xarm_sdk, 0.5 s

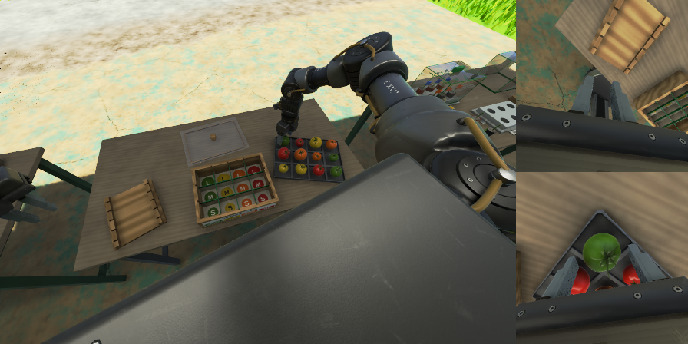R 564 -418 59, 0 0 -100, 37 -93 0, 76. L 461 370 308, 0 0 -100, 40 -92 0, 26. Base. Head -28 59. Camera 110 -31 710, 45 -23 -86, -46 -89 0
right.set_servo_cartesian([564.4, -418.3, 59.1, -179.9, -0.2, 21.7])
right.set_gripper_position(587)
left.set_servo_cartesian([460.7, 369.9, 307.6, -179.9, 0.0, 23.4])
left.set_gripper_position(204)
base.move(0.0, 0.0, 0.0)
head.move(-27.5, 59.5)

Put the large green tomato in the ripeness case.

right.set_servo_cartesian([563.9, -417.8, 48.1, -179.9, -0.1, 21.7])
right.set_gripper_position(410)
left.set_servo_cartesian([460.5, 370.1, 307.4, -179.9, 0.0, 23.4])
